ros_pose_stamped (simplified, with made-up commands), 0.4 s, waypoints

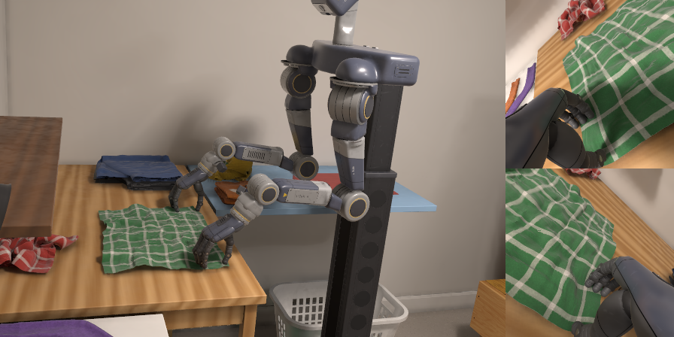R 440 -177 835, 2 0 -100, 100 2 2, 53, tips 15 10 123, 21 78 126, 4 78 125, -12 78 122, -28 79 109. L 431 230 836, 1 0 -100, -100 -3 -1, 49, tips 15 -15 124, 21 -79 125, 4 -79 125, -12 -77 122, -27 -80 109. Base. Camera 758 1594 1493, -28 -92 -27, -96 26 9
right_pose: {position: {x: 0.4404, y: -0.1775, z: 0.8350}, orientation: {x: 0.699, y: 0.715, z: 0.007, w: 0.007}}
right_gripper: {position: 0.0531}
right_thumb: {thumb_x: 0.0154, thumb_y: 0.0099, thumb_z: 0.1232}
right_index: {index_x: 0.0210, index_y: 0.0780, index_z: 0.1256}
right_middle: {middle_x: 0.0040, middle_y: 0.0779, middle_z: 0.1252}
right_ring: {ring_x: -0.0123, ring_y: 0.0781, ring_z: 0.1218}
right_little: {little_x: -0.0280, little_y: 0.0795, little_z: 0.1093}
left_pose: {position: {x: 0.4314, y: 0.2300, z: 0.8356}, orientation: {x: -0.716, y: 0.698, z: -0.004, w: 0.006}}
left_gripper: {position: 0.0485}
left_thumb: {thumb_x: 0.0147, thumb_y: -0.0151, thumb_z: 0.1242}
left_index: {index_x: 0.0209, index_y: -0.0786, index_z: 0.1253}
left_middle: {middle_x: 0.0041, middle_y: -0.0787, middle_z: 0.1251}
left_ring: {ring_x: -0.0123, ring_y: -0.0772, ring_z: 0.1220}
left_little: {little_x: -0.0272, little_y: -0.0801, little_z: 0.1092}
base: {forward: 0.0000, left: 0.0000, turn_left: 0.000}

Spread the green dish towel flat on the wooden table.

right_pose: {position: {x: 0.4328, y: -0.1772, z: 0.8349}, orientation: {x: 0.699, y: 0.715, z: 0.008, w: 0.009}}
right_gripper: {position: 0.0184}
right_thumb: {thumb_x: 0.0165, thumb_y: 0.0385, thumb_z: 0.1199}
right_index: {index_x: 0.0210, index_y: 0.0661, index_z: 0.1233}
right_middle: {middle_x: 0.0039, middle_y: 0.0714, middle_z: 0.1240}
right_ring: {ring_x: -0.0123, ring_y: 0.0730, ring_z: 0.1218}
right_little: {little_x: -0.0280, little_y: 0.0755, little_z: 0.1093}
left_pose: {position: {x: 0.4228, y: 0.2303, z: 0.8350}, orientation: {x: -0.716, y: 0.698, z: -0.009, w: 0.009}}
left_gripper: {position: 0.0491}
left_thumb: {thumb_x: 0.0153, thumb_y: -0.0133, thumb_z: 0.1247}
left_index: {index_x: 0.0209, index_y: -0.0777, index_z: 0.1254}
left_middle: {middle_x: 0.0042, middle_y: -0.0775, middle_z: 0.1252}
left_ring: {ring_x: -0.0124, ring_y: -0.0777, ring_z: 0.1220}
left_little: {little_x: -0.0271, little_y: -0.0803, little_z: 0.1091}
base: {forward: 0.0007, left: -0.0002, turn_left: 0.000}
